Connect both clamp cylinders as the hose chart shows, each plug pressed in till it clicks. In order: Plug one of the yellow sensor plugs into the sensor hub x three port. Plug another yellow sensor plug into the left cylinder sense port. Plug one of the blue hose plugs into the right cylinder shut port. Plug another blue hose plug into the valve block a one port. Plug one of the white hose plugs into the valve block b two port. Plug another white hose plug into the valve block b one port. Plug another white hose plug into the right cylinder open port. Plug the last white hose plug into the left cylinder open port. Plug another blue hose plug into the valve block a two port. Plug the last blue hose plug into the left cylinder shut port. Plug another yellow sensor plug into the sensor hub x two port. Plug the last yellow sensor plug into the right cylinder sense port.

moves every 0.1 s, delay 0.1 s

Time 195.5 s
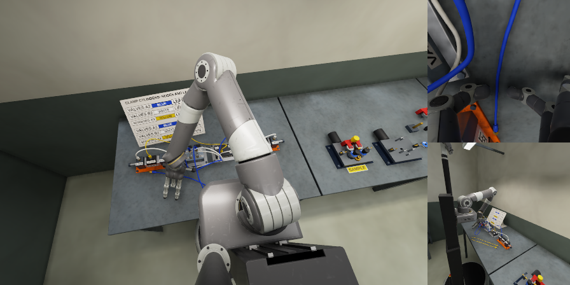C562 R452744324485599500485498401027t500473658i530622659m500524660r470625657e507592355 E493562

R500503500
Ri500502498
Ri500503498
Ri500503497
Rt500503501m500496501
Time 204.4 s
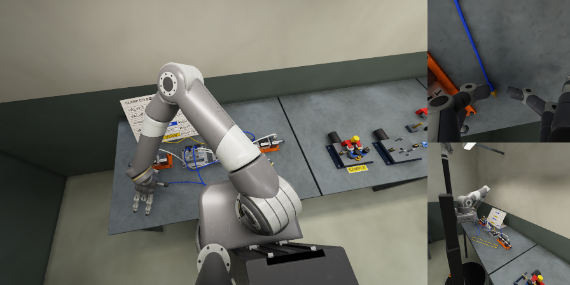C562 R423735306485599502477498403027t500474658i530624658m500524660r470625657e483589340 E493562

hold
hold
hold
hold
hold
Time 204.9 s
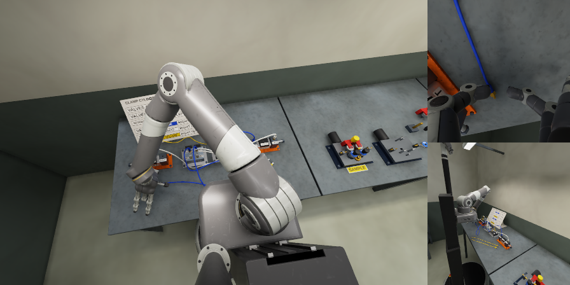C562 R423735306485599502477498403027t500474658i530624658m500524660r470625657e483589340 E493562

hold
hold
hold
hold
hold
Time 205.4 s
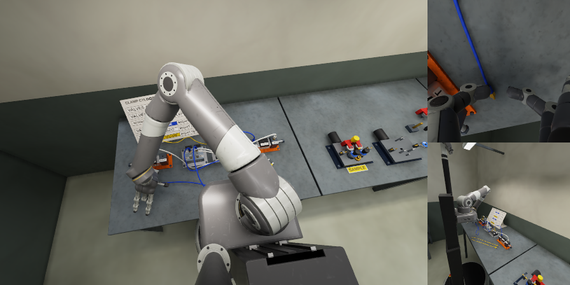C562 R423735306485599502477498403027t500474658i530624658m500524660r470625657e483589340 E493562

hold
R495500504500498500500
R490500508500495500500
R487499512500494500500
R486498513500493500500
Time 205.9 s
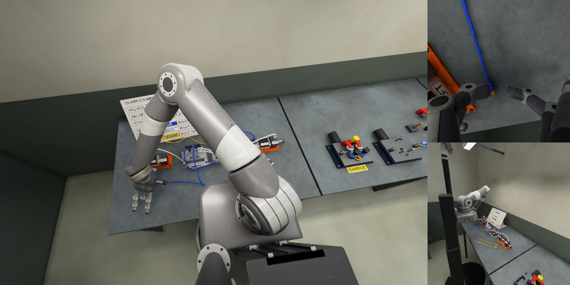C562 R420735308485599501482498402027t500474658i530624658m500524660r470625657e483589340 E493562

R488499511500494500500
R492501507500497500500
R497502503
hold
hold
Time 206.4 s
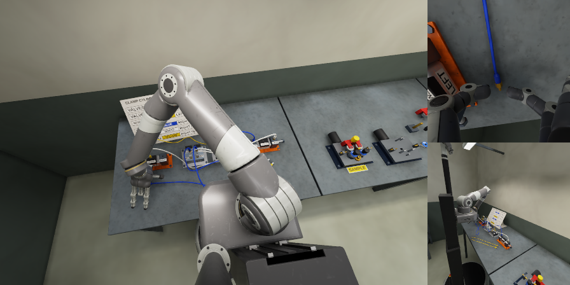C562 R416735312485599500488498401027t500474658i530624658m500524660r470625657e483591341 E493562

hold
R498510501
R497519501
R498519501
R500513501e499513503
R501510500e500510503
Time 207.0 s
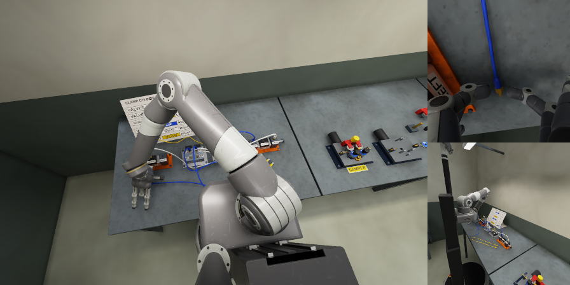C562 R415740312485599500488498401027t500474658i530624658m500524660r470625657e481595341 E493562

R500508500
R499506500
R500505500
hold
hold
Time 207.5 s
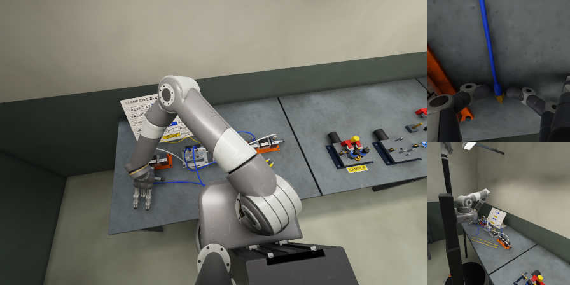C562 R415745313485599500488498401027t500474658i530624658m500524660r470625657e480600341 E493562

hold
Rt500504500m500496500
Rm500495500
Rt500504500
Rt500503500m500495500
Rt500503500m500495500
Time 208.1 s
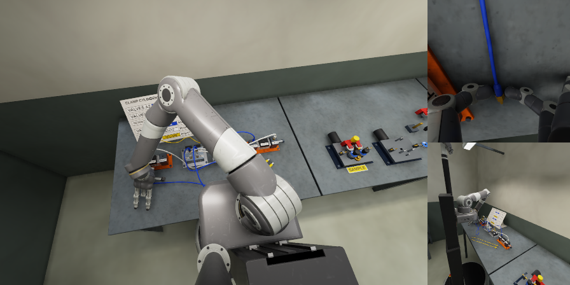C562 R415745313485599500488498401019t500477657i530624658m500520660r470625657e480600341 E493562

Rt500503500m500495500
Rt500503500m500495500
Rt500504500m500495500
Rt500501499m500497498r500499501
Rt500505497i500497502m500490494r500496503
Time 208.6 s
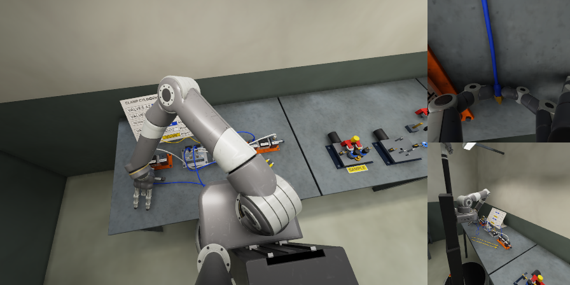C562 R415745313485599500488498401010t500481658i530624658m500514660r470625657e480600341 E493562

Rt500509494i500493506m500483489r500492506
Rt500511494i500491508m500482489r500493506
Rt500512494i500490508m500482490r500492506
Rt500512494i500490508r500492506
Rt500512494m500482490r500492506
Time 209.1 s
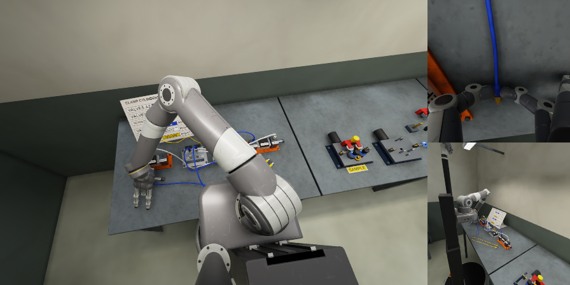C562 R415745312485599499488498401006t500482657i530620662m500512658r470618663e480600342 E493562

Ri500490508r500492505
Rm500481489r500492505
R501500503r500493504
R501491503i500491507r500493504
R500478502
